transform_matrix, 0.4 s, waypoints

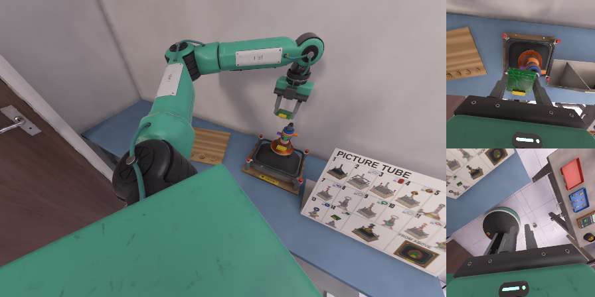R 454 -292 340, 1 0 -100, 17 -99 1, 18. L 551 368 318, 0 0 -100, 43 -90 0, 55. Base. Head 59 47. Camera 96 68 644, 35 59 -73, 86 -52 0
right matrix: 0.985 0.171 0.008 0.454 0.171 -0.985 -0.004 -0.292 0.007 0.005 -1.000 0.340; gripper: 0.018
left matrix: 0.903 0.429 -0.002 0.551 0.429 -0.903 0.003 0.368 0.000 -0.003 -1.000 0.318; gripper: 0.055
base: 0.000 0.000 0.000
head: 1.030 0.819

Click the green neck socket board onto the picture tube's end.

right matrix: 0.985 0.171 0.007 0.454 0.171 -0.985 -0.004 -0.292 0.006 0.005 -1.000 0.339
left matrix: 0.864 0.504 0.001 0.570 0.504 -0.864 0.001 0.334 0.002 -0.001 -1.000 0.317; gripper: 0.045
head: 1.027 0.819
